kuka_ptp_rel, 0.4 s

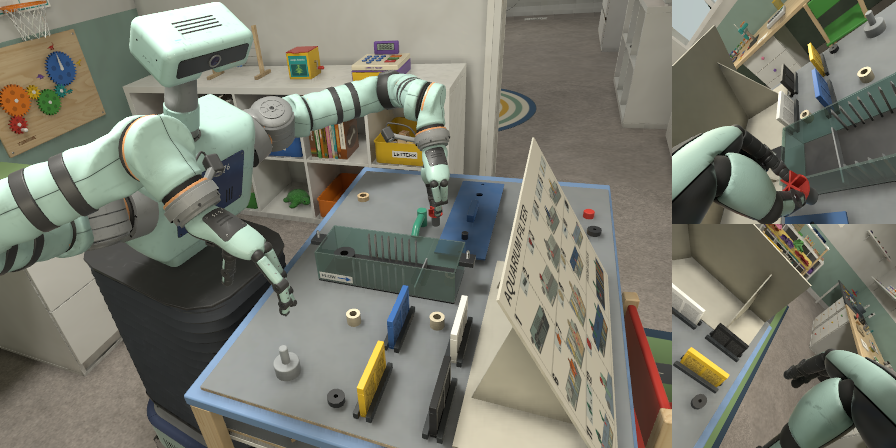R joints 125 95 -75 122 117 -95 87, 522 -252 1003, 0 0 -100, 100 0 0, 81, tips 13 -10 103, 18 89 104, 3 90 105. L joints 85 78 -49 111 114 -74 26, 565 183 891, 0 0 -100, -66 75 0, 3, tips 13 -30 104, 13 -54 105, 6 -38 53. Torso joints 97. Base. Camera 886 -554 1364, -52 68 -52, 83 55 -11

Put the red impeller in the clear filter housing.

L: PTP_REL {A1 1.36, A2 0.21, A3 1.29, A4 6.46, A5 4.41, A6 -1.24, A7 -1.07}
L: GRIP(0.0)
